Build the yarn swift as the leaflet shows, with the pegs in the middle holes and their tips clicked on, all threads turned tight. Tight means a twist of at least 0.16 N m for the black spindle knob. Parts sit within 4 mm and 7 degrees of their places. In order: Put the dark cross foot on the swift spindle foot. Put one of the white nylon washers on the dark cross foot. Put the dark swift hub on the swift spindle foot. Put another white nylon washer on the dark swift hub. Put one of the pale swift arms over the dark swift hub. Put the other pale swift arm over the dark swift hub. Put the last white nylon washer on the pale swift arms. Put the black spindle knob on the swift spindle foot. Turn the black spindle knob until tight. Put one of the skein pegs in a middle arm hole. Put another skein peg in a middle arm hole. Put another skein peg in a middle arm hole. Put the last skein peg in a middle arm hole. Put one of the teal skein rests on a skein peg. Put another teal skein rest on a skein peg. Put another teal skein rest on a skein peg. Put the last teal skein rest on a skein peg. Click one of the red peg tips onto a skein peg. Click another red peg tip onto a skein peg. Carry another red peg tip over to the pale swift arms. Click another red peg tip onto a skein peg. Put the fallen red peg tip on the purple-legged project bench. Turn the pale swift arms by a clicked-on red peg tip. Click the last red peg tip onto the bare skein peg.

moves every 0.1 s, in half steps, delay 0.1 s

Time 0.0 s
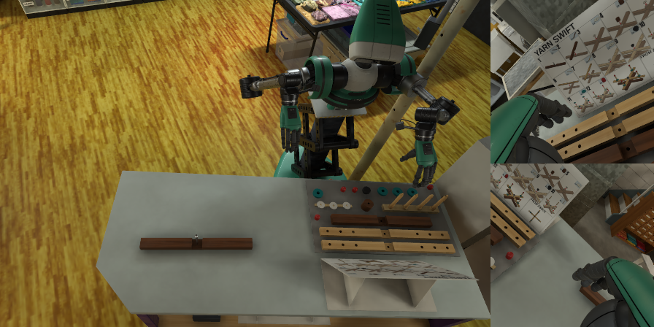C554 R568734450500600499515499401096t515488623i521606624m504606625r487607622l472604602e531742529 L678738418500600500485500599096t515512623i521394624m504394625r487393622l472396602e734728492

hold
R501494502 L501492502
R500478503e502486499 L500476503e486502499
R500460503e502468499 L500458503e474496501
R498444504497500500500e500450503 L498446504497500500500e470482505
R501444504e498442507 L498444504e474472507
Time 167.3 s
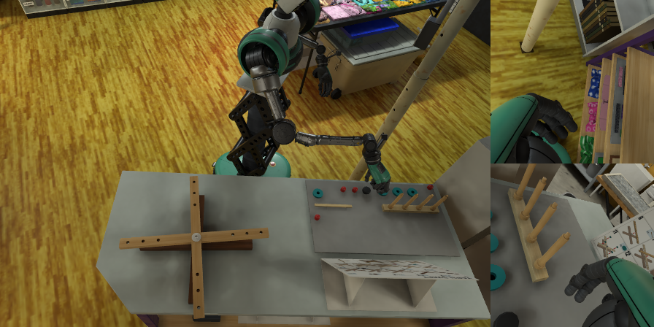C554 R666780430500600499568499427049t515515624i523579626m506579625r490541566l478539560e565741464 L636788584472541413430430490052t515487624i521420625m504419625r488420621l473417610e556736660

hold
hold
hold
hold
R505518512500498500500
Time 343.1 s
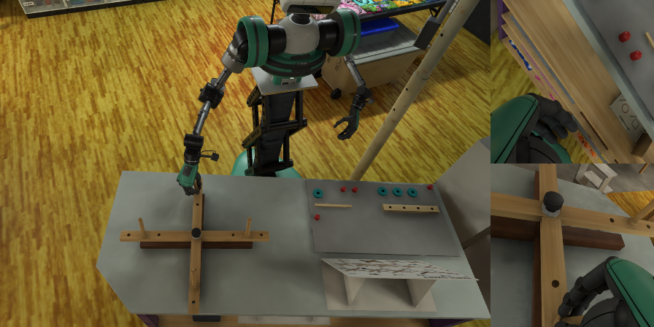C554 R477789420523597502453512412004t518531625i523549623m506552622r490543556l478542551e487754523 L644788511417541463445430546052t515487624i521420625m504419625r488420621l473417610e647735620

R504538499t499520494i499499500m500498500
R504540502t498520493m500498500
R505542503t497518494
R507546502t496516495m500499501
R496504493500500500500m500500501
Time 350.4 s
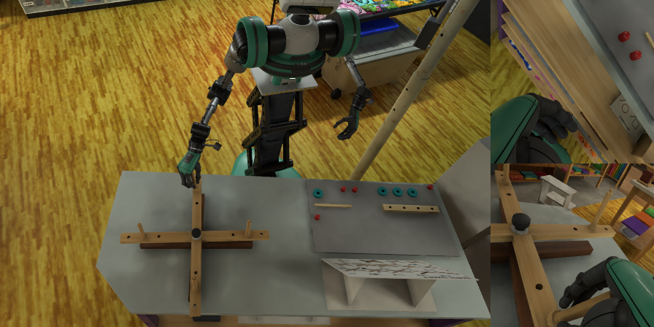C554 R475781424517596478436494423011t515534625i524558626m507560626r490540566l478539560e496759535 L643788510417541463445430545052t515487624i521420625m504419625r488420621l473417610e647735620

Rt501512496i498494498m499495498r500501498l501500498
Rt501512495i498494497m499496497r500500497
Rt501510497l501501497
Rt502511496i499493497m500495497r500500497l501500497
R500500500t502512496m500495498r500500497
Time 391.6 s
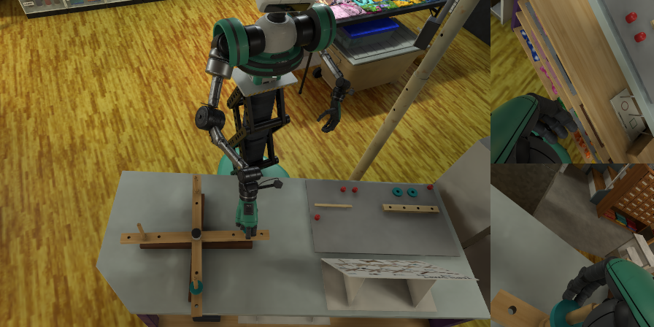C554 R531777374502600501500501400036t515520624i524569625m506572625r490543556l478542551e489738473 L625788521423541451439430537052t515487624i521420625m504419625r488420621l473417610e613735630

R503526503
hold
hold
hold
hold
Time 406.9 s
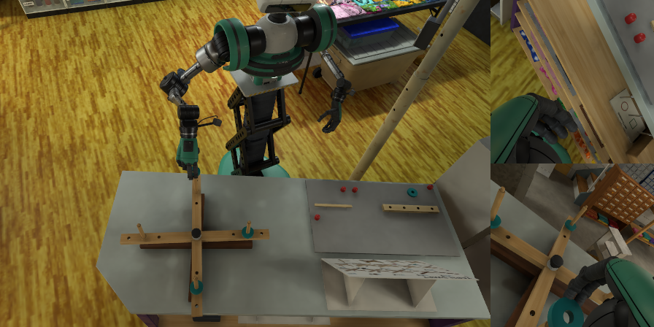C554 R477753420502600492501492400038t514519624i523571625m506572625r490543556l478541551e448739520 L626788520423541452439430537052t515487624i521420625m504419625r488420621l473417610e614735629

R502534506490500501500
R501526502
R500520500
R500514500
R500512500
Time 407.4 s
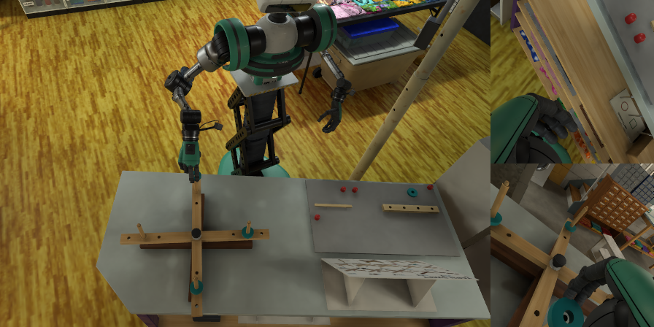C554 R478761420502599486501485401038t514519624i523571625m506572625r490543556l478541551e451743528 L626788520423541452440430537052t515487624i521420625m504419625r488420621l473417610e614735629

R502510499506500500500
R500508497511500501500
R500506494517500501500
R499508493520500501500
R500508494517500501500
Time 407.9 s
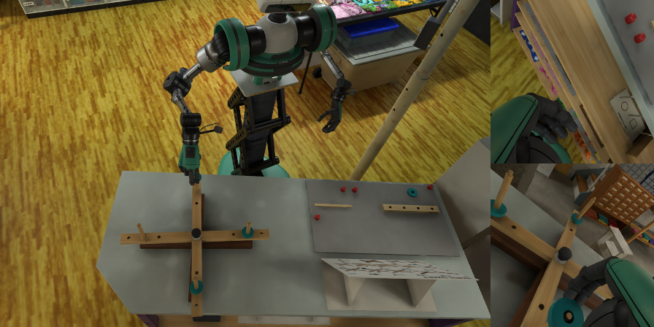C554 R478763420501600496501496400038t514519624i523571625m506572625r490543556l478541551e449741523 L626788520423541452440430537052t515487624i521420625m504419625r488420621l473417610e614735629

R500508497511500501500
hold
hold
hold
R500516500
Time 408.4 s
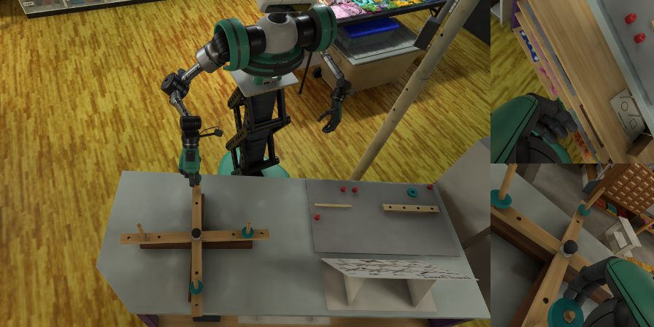C554 R478764420501600501501501400038t514519624i523571625m506572625r490543556l478541551e449740520 L626788520423541452440430537052t515487624i521420625m504419625r488420621l473417610e614735629

R503528500
R508524501
R520510501
R535500501
R552498499
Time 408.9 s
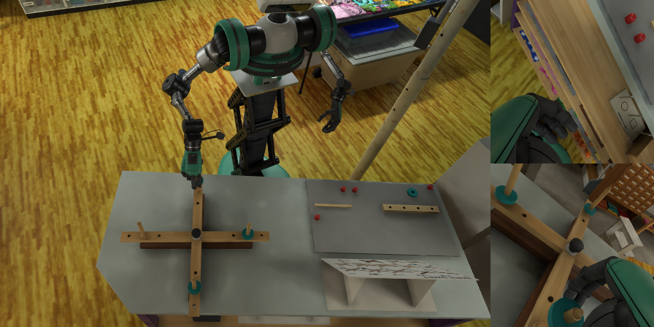C554 R480768420501600501501501400038t514519624i523571625m506572625r490543556l478541551e450741521 L626788520423541452439430537052t515487624i521420625m504419625r488420621l473417610e614735629

R568498493e503500468
R579500487
R588500476
R594500465
R595500451
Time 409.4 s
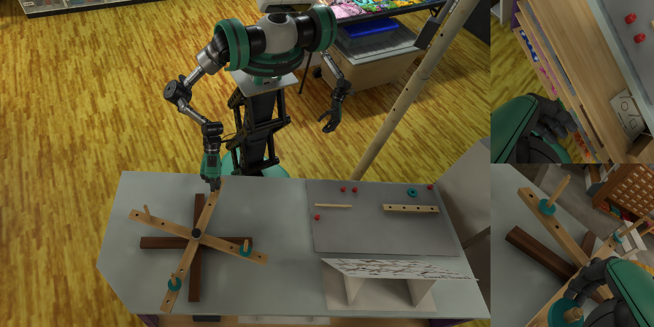C554 R500768417500600501501501400038t514519624i523571625m506572625r490543556l478541551e452742511 L626788520423541452439430537052t515487624i521420625m504419625r488420621l473417610e614735629

R593500437
R586498425
R578498416
R564500409
R551500407
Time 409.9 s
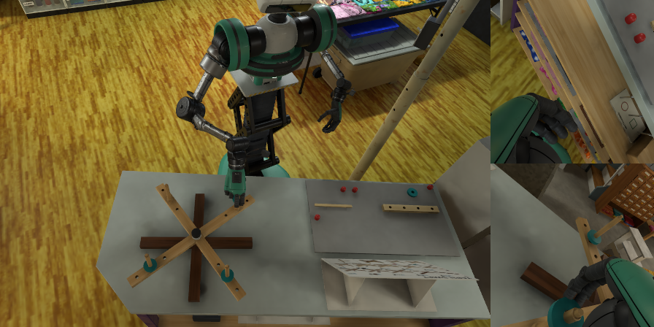C554 R523768397500600502501502400038t514519624i523571625m506572625r490543556l478541551e472744486 L626788520423541452439430537052t515487624i521420625m504419625r488420621l473417610e614735629

R536500410
R524500415
R513500427
R505500439
R501502456
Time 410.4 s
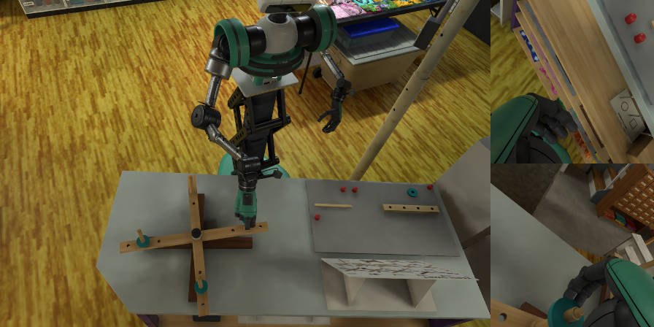C554 R529768377501600502501502400038t514519624i523571625m506572625r490543556l478541551e487738473 L626788520423541452439430537052t515487624i521420625m504419625r488420621l473417610e614735629

R499502472
hold
hold
hold
R501518502
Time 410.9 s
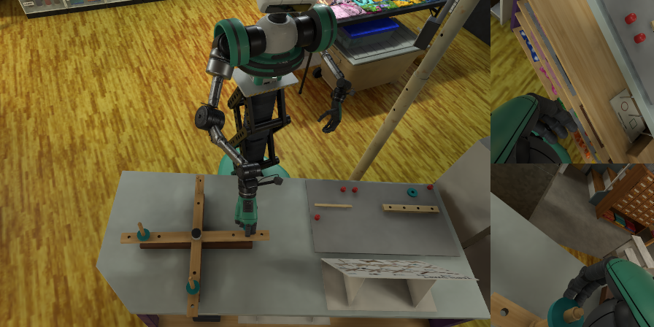C554 R530768373501600501501501400038t514519624i523571625m506572625r490543556l478541551e489737471 L626788520423541452440430537052t515487624i521420625m504419625r488420621l473417610e614735629

R503538503
R504558505
R505562506
R504552505
R503534503
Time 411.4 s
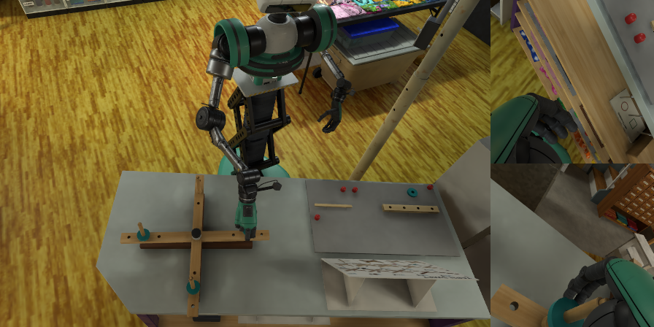C554 R530781374501600501501501400038t514519624i523571625m506572625r490543556l478541551e490740473 L626788520423541452440430537052t515487624i521420625m504419625r488420621l473417610e614735629

R501516502
R501506502
hold
hold
Rt501513498i500493499m500494499
R502498499t500504500i500498500m500498500
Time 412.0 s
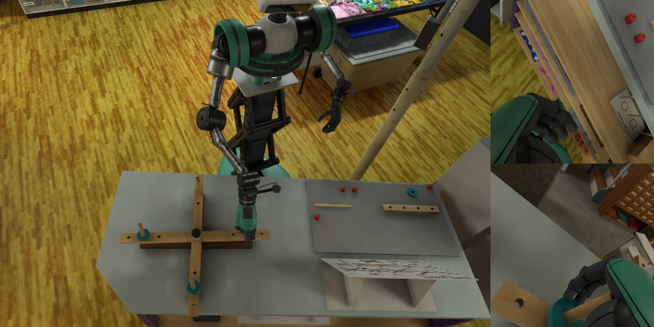C554 R531783374501600501501501400038t514519624i523571625m506572625r490543556l478541551e490740474 L626788520423541452440430537052t515487624i521420625m504419625r488420621l473417610e614735629

Rt500499500i500501500m500501500
R500496500t500499500
R500496500t500499500i500502500m500502500
R500488500t500498500i500502500m500502500
R500462500t501495500i500507500m500507500r500499501l500499501
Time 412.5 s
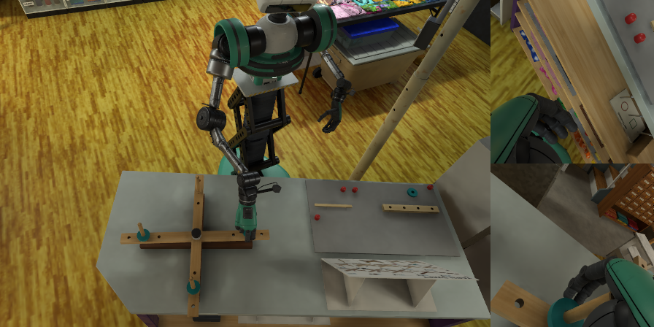C554 R531782374501600501501501400042t514516624i523573625m506574626r490543556l478541551e490740474 L626788520423541452440430537052t515487624i521420625m504419625r488420621l473417610e614735629

R500430500t501492500i500510500m500510500r500499502l501498503
R500398500t501494500i500509500r500498506l501498505
R504384502r500499504
R522406507500494500500r500497504
R546452516500486500500i500501500r500498504l500500502
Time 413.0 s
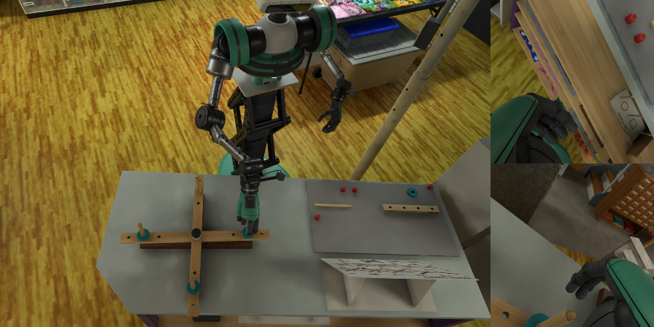C554 R532759375501600501502501400060t515509624i523584625m506584626r491541561l479539556e490735470 L626788520423541452440430537052t515487624i521420625m504419625r488420621l473417610e614735629

R569518524501476502500
R585566530500472503500l500500502
R592594531498470501500r500501501
R589596531499472498500r500501501l500500502
R575600527499476498500e524522519
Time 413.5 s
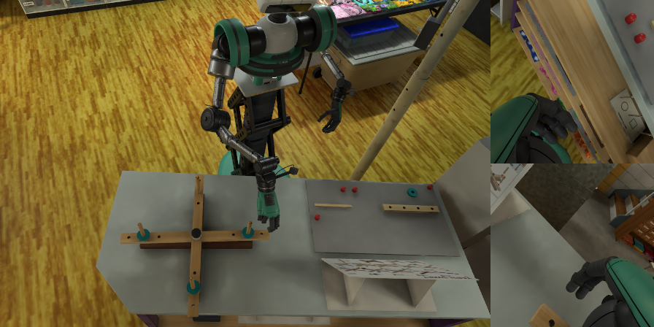C554 R553774382500600500525500403060t515509624i524584625m506584626r491540565l478539558e496740473 L626788520423541452440430537052t515487624i521420625m504419625r488420621l473417610e614735629

R560600522499480498500r499501501
R535584512499488498500
R515560505
R501530502
R498510501
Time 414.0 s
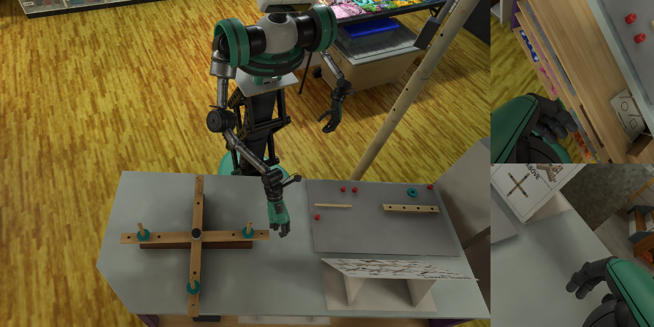C554 R561792385500600500534500406060t515509624i524584625m506584626r490540566l478539559e501744476 L626788520423541452440430537052t515487624i521420625m504419625r488420621l473417610e614735629

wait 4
R499498498
hold
hold
hold
B501501503
B504506511
